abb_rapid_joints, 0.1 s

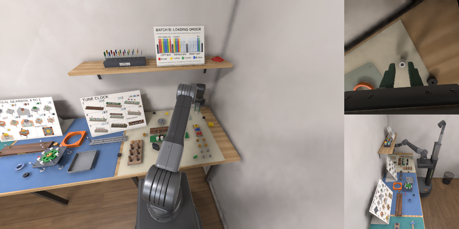R joints 25 77 27 0 76 1, 711 -371 38, -1 0 -100, -43 -90 0, 26. Torso joints 495. Base. Head -9 41. Camera -84 -14 723, 74 -11 -66, -15 -99 0
MoveAbsJ [24.6,77.1,27.0,-0.2,76.3,1.0], vmax, fine, tool0;
g_MoveTo 26.0;
Set_torso [495.3];
Set_base [0.0,0.0,0.0];
Set_head [-8.5,41.4];

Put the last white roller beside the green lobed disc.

MoveAbsJ [24.6,77.8,27.1,-0.2,75.4,1.0], vmax, fine, tool0;
